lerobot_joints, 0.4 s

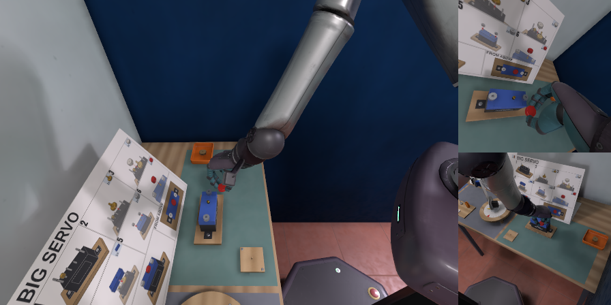R joints 20 61 37 115 39 -37 -57, 516 100 122, -1 -1 -100, 100 8 -1, 18, tips 15 30 124, 24 64 126, 7 62 125, -10 42 56, -22 42 51. Torso joints 792. Base. Camera 257 384 616, 46 -57 -69, -79 -61 -3
{"j1.pos": 20.3, "j2.pos": 61.5, "j3.pos": 37.0, "j4.pos": 115.1, "j5.pos": 39.2, "j6.pos": -37.2, "j7.pos": -57.2, "grip.pos": 19, "thumb_x.pos": 15.3, "thumb_y.pos": 29.7, "thumb_z.pos": 124.2, "index_x.pos": 23.7, "index_y.pos": 63.8, "index_z.pos": 125.6, "middle_x.pos": 6.6, "middle_y.pos": 62.1, "middle_z.pos": 125.2, "ring_x.pos": -9.7, "ring_y.pos": 41.8, "ring_z.pos": 56.5, "little_x.pos": -21.8, "little_y.pos": 41.6, "little_z.pos": 51.4, "t1.pos": 792.2, "forward.pos": 0.0, "left.pos": 0.0, "turn_left.pos": 0.0}

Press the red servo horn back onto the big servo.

{"j1.pos": 19.3, "j2.pos": 65.4, "j3.pos": 35.3, "j4.pos": 105.8, "j5.pos": 22.4, "j6.pos": -15.4, "j7.pos": -70.2, "grip.pos": 4, "thumb_x.pos": 16.1, "thumb_y.pos": 43.7, "thumb_z.pos": 120.6, "index_x.pos": 22.5, "index_y.pos": 56.7, "index_z.pos": 123.8, "middle_x.pos": 6.3, "middle_y.pos": 54.7, "middle_z.pos": 122.2, "ring_x.pos": -10.8, "ring_y.pos": 42.7, "ring_z.pos": 55.6, "little_x.pos": -21.3, "little_y.pos": 41.3, "little_z.pos": 51.7, "t1.pos": 792.2, "forward.pos": -0.1, "left.pos": -0.1, "turn_left.pos": 0.0}
